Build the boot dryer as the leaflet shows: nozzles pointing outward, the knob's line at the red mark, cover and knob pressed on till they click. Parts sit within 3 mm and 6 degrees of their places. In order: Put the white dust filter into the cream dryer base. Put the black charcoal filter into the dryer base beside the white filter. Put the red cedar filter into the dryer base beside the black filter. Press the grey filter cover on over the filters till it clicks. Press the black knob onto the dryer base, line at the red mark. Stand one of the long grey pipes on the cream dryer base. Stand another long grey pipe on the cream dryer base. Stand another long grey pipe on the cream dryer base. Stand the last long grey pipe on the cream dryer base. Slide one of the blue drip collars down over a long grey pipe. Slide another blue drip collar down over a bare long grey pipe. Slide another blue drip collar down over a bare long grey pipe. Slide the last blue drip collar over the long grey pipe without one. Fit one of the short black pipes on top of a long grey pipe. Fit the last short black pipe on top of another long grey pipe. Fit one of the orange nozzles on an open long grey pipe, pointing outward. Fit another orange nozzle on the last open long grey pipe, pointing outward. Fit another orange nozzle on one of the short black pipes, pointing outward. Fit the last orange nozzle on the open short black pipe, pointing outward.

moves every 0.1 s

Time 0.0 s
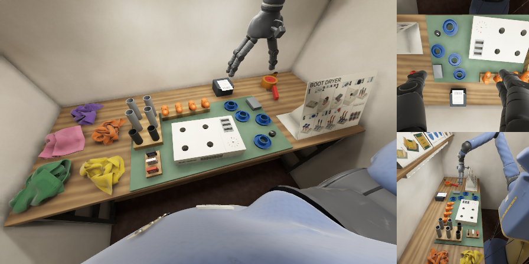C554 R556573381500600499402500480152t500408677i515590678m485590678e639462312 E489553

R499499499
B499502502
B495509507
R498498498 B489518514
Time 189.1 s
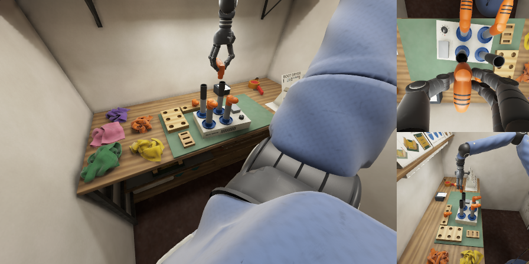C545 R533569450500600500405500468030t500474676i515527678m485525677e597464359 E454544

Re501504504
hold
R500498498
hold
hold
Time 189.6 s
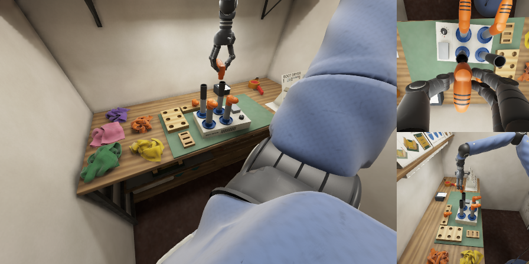C545 R534569449500600500405500469030t500474676i515527678m485525677e597464358 E454544

R503501494499500500500
R505503490498499500500
R506503489498499499500
R505502490
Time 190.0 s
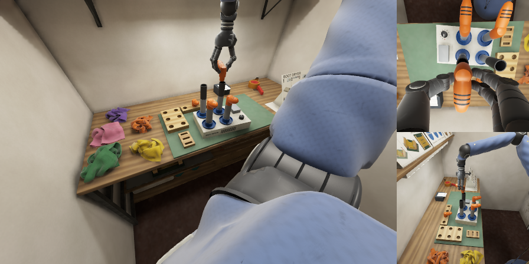C545 R536571447501600497405500468030t500474676i515527678m485525677e598465358 E454544

R502502493499500500500
R501503497
R500505499
R500507499
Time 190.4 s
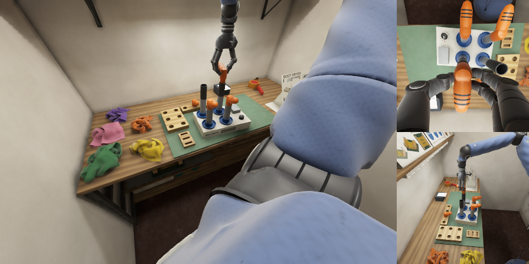C545 R536573446501600496405500468030t500474676i515527678m485525677e600466358 E454544

R500509498
R500512497
R500511497
R500508498
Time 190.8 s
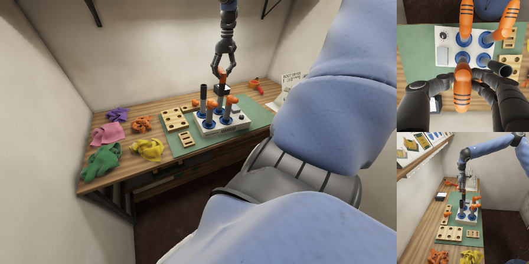C545 R536578445501600496405500468030t500474676i515527678m485525677e601468360 E454544

hold
hold
Rt500514496i500487497m500490497
R500498499t500505499i500496499m500497499
R500497499t500499500i500501500m500501500
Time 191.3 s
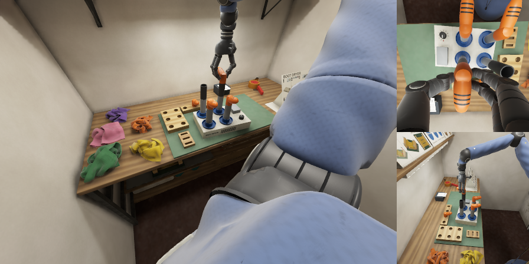C545 R536579445501600496405500468030t500473676i515527678m485525677e601469361 E454544

R500497498t500498500i500502500m500502500
R500497498t500497500i500503500m500503500
R500497498t500496500i500504500m500504500
Rt500490500i500508500m500509500
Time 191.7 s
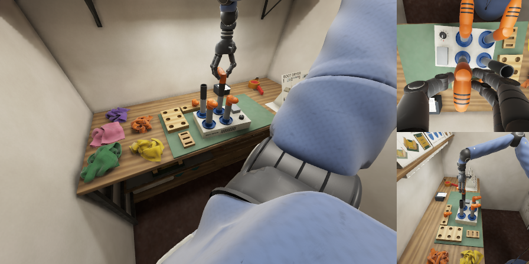C545 R536579445501600496405500468037t500470676i515530678m485528677e601469360 E454544

Rt500492500
hold
hold
R500484498t500499500m500502500
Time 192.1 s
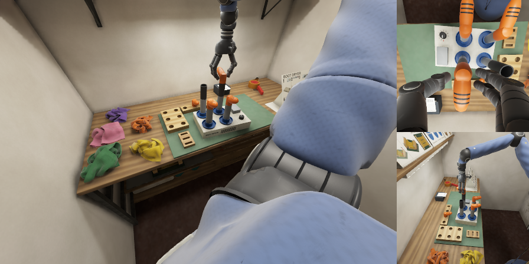C545 R536578445501600496405500468052t500462676i515537678m485536678e601469360 E454544

R499468499500498500500
R493455502501490500500
R485455506501480500500
R474473514500470499500e453476503
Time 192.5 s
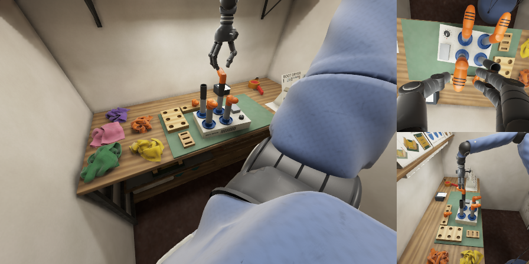C545 R533563447501600497411500454053t500461676i515537678m485537678e594460356 E454544

R465496521500463499500e449486513
R464511522500460500500e462504523
R468516520501460501500e474511524
R472517517501460501500e482516525
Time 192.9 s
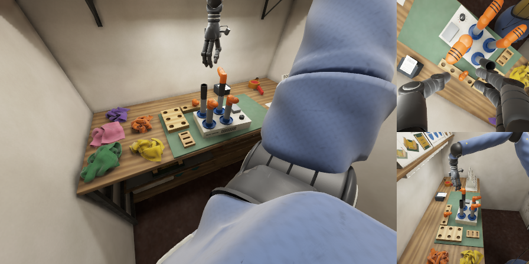C545 R520565456503600498449499414053t500461676i515537678m485537678e577457362 E454544

R473516514501460501500e484517525
R475519513501460501500e488521525
R477522513501460501500e487519523
R479525511501460501500e490521522
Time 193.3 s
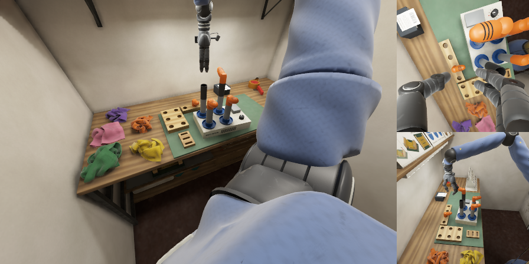C545 R509574463503600499506499400053t500461676i515537678m485537678e569463371 E454544

R481525510501460501500e488517518
R484526509500461501500e489517517
R485527508500460501500e491519518
R488530506501460501500e491517516
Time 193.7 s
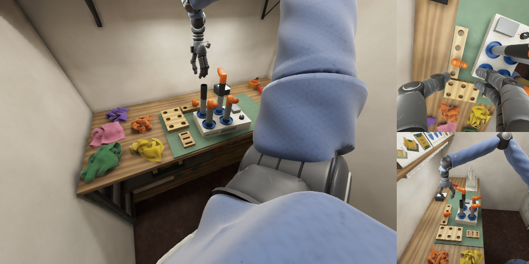C545 R501586467502600500561499421053t500461676i515537678m485537678e564469378 E454544

R490532505501460501500
R490532504500460501500
R491534503500460501500e492520517
R493537503500460501500e496523518
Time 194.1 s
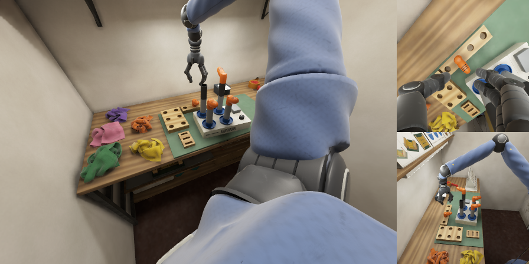C545 R497600470501600500595499468053t500461676i515537678m485537678e559473382 E454544

R496540503500461501500
R496543501500461501500
R496543499501463501500e490522516
R498539499501472501500e499527517
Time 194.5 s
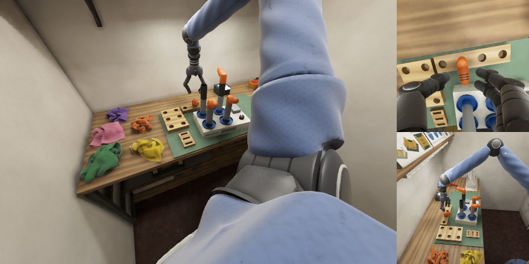C545 R495619471501600499597499525053t500461676i515537678m485537678e554480388 E454544

R500531499501482501500e500524515
R501517499500491501500
R500504498
R500498498501500500500
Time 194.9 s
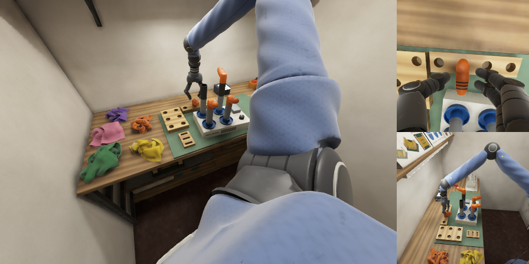C545 R495628471500600499591500541053t500461676i515537678m485537678e554485390 E454544

hold
hold
R499508499t500504500i500495499m500497500
R499517499500499500500t500505500i500495499m500496500
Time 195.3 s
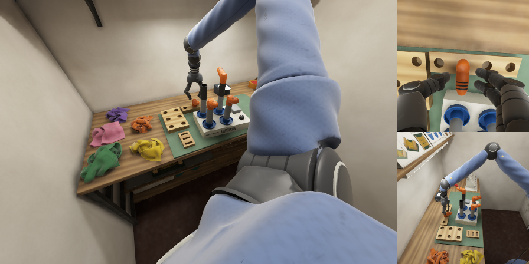C545 R495629471500600500591500541052t500462676i515537678m485537678e553486391 E454544

R500521499i500495500
R500519499t500505500i500496500m500496500
R500515498t500505500i500496500m500496500
R500509498i500496500
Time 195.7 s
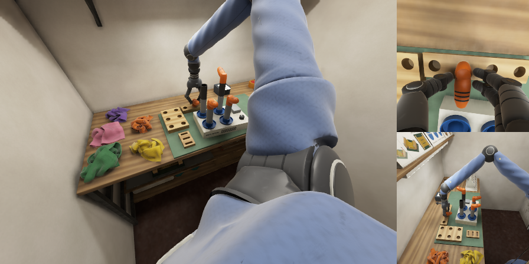C545 R495638471500600500591500542041t500468676i515531678m485532678e552490394 E454544

R501503498t500505500i500496500m500496500
Rt500504500i500496500m500496500
Rt500504500i500496500
Rt500499500i500501500m500496501
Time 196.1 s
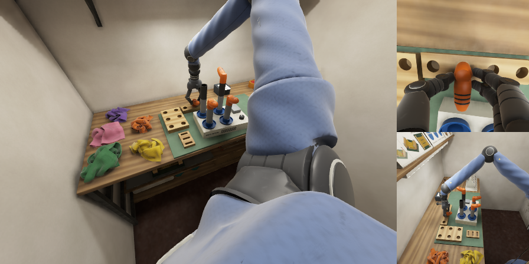C545 R495640471500600500591500542034t500472677i515528678m485528678e552491394 E454544

Ri500501500
Rt500504499i500497499m500499500
R500496499t500513497i500490498m500494498
R500484499t500520493i500485496m500489496
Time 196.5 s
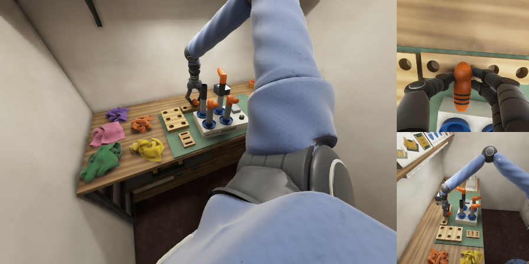C545 R495639471500600500591500542032t500473677i515528678m485527678e552491394 E454544

R500470498500502500500t500520492i500484495m500487495
R500458498500513500500t500520493i500483495m500486495e509490493
R500453498500526500500t500519493
R501455497500535500500
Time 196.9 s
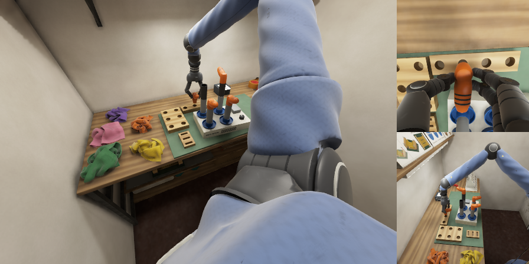C545 R495624471500600500597500524029t500475676i515528678m485526677e557485390 E454544

R500459497499539500500
R500463496499540500500
R501465496500540500500
R502467495500539499500
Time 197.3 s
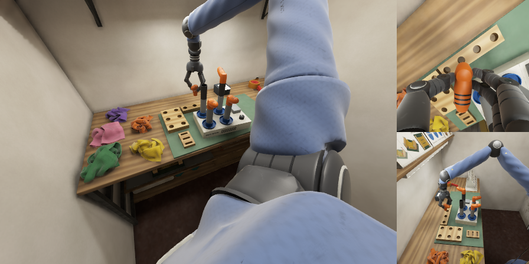C545 R495609470499600500594501467029t500475676i515528678m485526677e564482387 E454544

R502467494499539499500e506503500
R501469493499539500500
R502471492499539500500
R503471491500539499500
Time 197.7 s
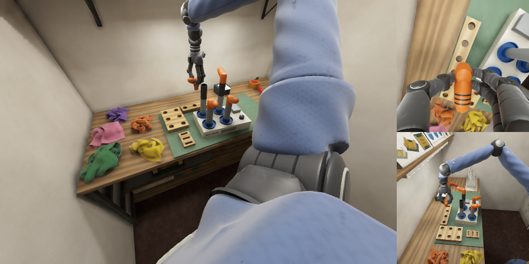C545 R496596468499600500561501421029t500475676i515528678m485526677e569482386 E454544

R503471490500539499500
R503471489499539500500e501490494
R504472487499539500500e500487492
R504473485500539500500e499484489
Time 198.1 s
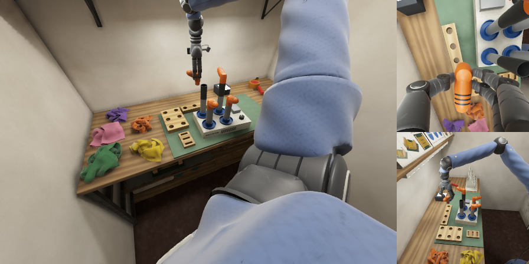C545 R497587465499600500515500401029t500475676i515528678m485526677e572478382 E454544

R505475483500539500500e500482486
R507475481499540500500e504484486
R508476478499540500500e507486487
R509478475499539500500e511488486
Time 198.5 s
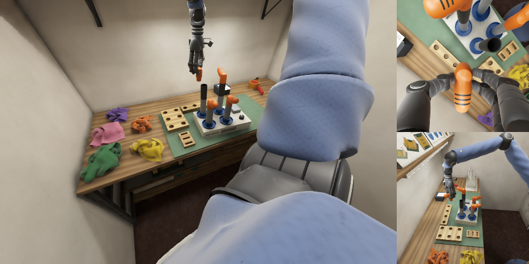C545 R500575457500600500451500413029t500475676i515528678m485526677e576470375 E454544

R510479472499539500500e513487484
R511480469499538500500e516489483
R512482468500536500500e516489482
R509493473500528500500e512492486
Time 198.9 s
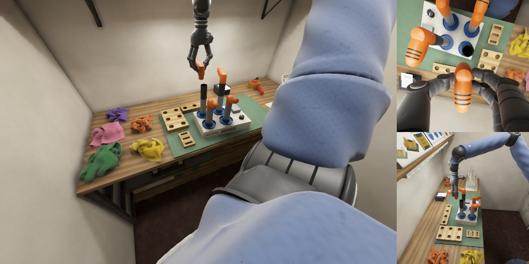C545 R504568446500600501416500446029t500475676i515528678m485526677e584464366 E454544

R506503481499519500500e508499495
R503506490499510500500e504504503
Re501504504
Rt500518494i500482495
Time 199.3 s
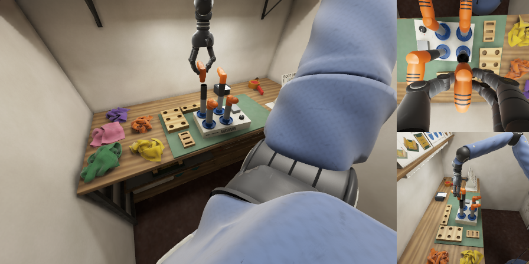C545 R506569440500600500405500469029t500475676i515528678m485526677e587464364 E454544

hold
hold
hold
R500498498
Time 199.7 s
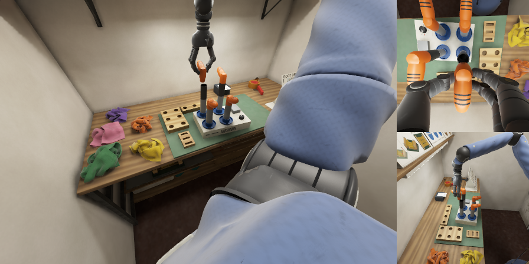C545 R506569440500600500405500468029t500474676i515527678m485526677e587464364 E454544

hold
hold
R502500493498500499500
R504502489497500499500
R504503488497499499500
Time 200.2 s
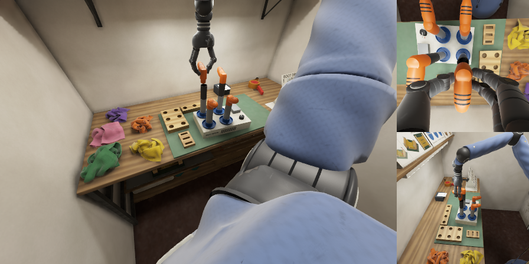C545 R508570438501600498405500468029t500474676i515527678m485526677e587464364 E454544

R504503490497499500500
R502503494
R501504497499500500500
R500504498
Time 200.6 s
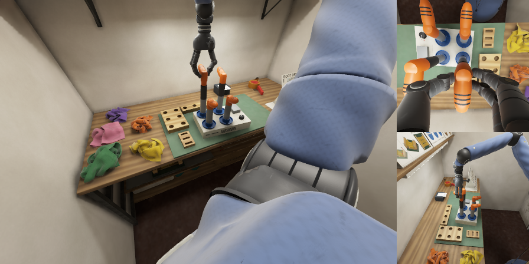C545 R508572436501600495405499468029t500474676i515527678m485526677e588465365 E454544

R499505498
R499509499
R500512499
R501512498
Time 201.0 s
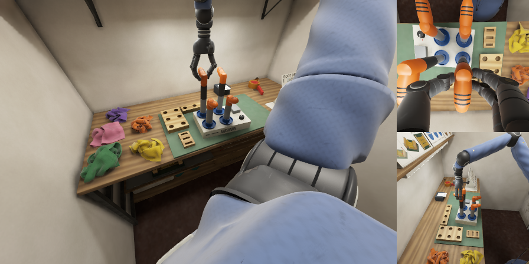C545 R508577436501600495405499468029t500474676i515527678m485526677e589467366 E454544

R500509498
hold
R500499498
hold
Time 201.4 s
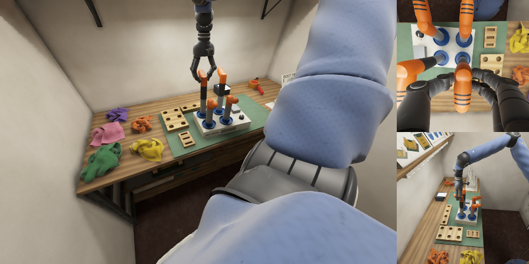C545 R508579436501600495405499467029t500474676i515527678m485525677e589468367 E454544

hold
Rt500514496i500487496m500490497
R500497499t500505499i500495499m500496499
Rt500499500i500501500m500501500
R500496498t500498500i500502500m500502500
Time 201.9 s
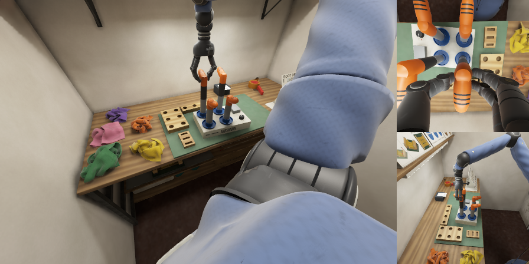C545 R508579436501600495405499468031t500473677i515528678m485526677e589468367 E454544

Rt500497499i500503500m500504500
Rt500496500i500504500m500504500
Rt500489500i500509500m500510500
Rt500491500i500507500m500507500
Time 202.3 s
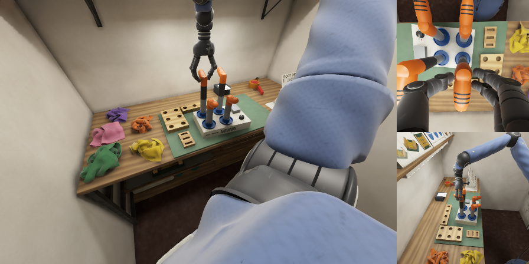C545 R508578436501600495405499468041t500468677i515533678m485531678e589468367 E454544

hold
Rt500498500i500501500
R500496498t500496500i500504499m500505500
R500485498t500488500i500512499m500513500
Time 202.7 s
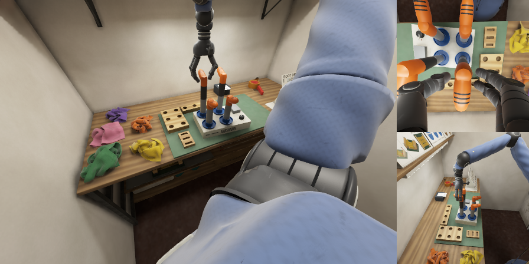C545 R508578436501600495405499468053t500461676i515538678m485537678e589468367 E454544

R500472498t500480500i500520500m500521501
R500462497
R502459495t500489500i500511500
R511463488e496476476
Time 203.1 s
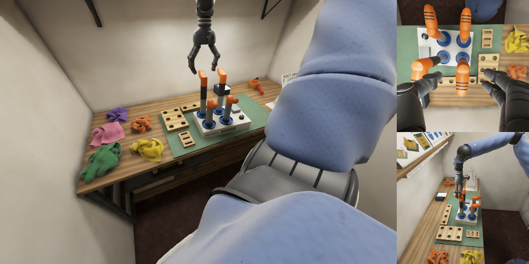C545 R509564435501600495405499468091t500442677i515556678m485556679e588461361 E454544

R520470479e506476470
R528478470e522487471
R533485465
R535490465
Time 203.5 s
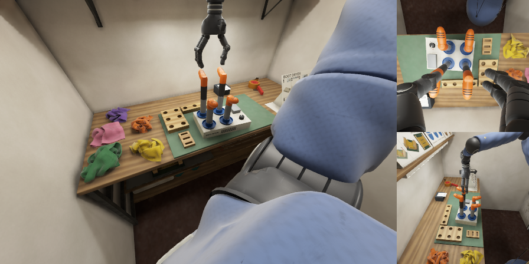C545 R518555427500600496405499468094t500441677i515558678m485557679e597455348 E454544

R532490467e521489465
R526491472e512485466
R518492477
R510496487
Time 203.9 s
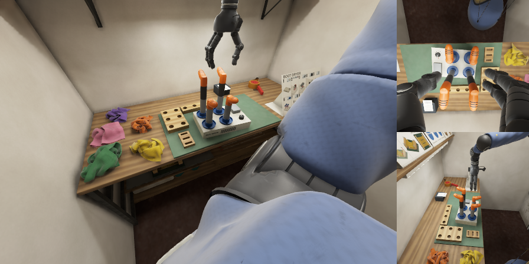C545 R530552413500600496405499468094t500441677i515558678m485557679e606451335 E454544

hold
hold
R500498499500500499500
R500497497
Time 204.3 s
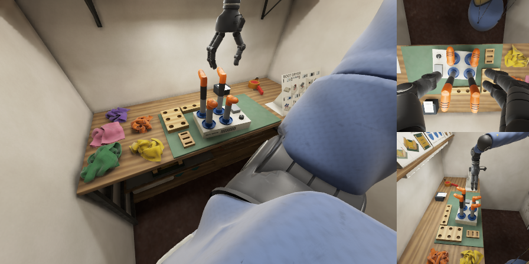C545 R532552413501600495405499468094t500441677i515558678m485557679e606451334 E454544

hold
hold
R500499499
hold
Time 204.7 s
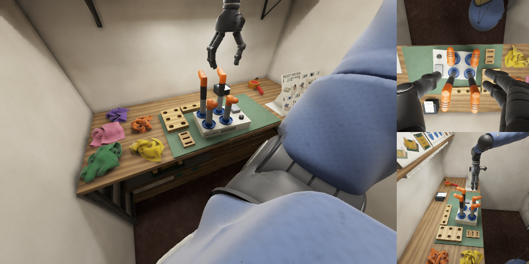C545 R532552412501600495405500468094t500441677i515558678m485557679e606451334 E454544

hold
hold
hold
hold
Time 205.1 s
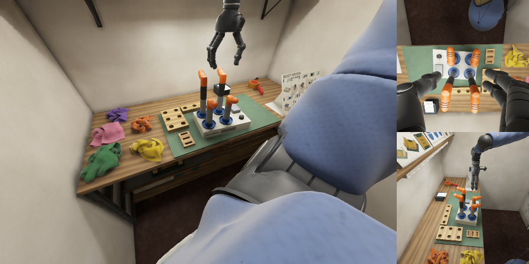C545 R532552412501600495405500468094t500441677i515558678m485557679e606451334 E454544

hold
hold
hold
hold
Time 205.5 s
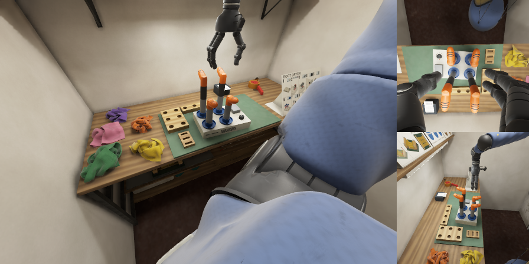C545 R532552412501600495405500468094t500441677i515558678m485557679e606451334 E454544

done
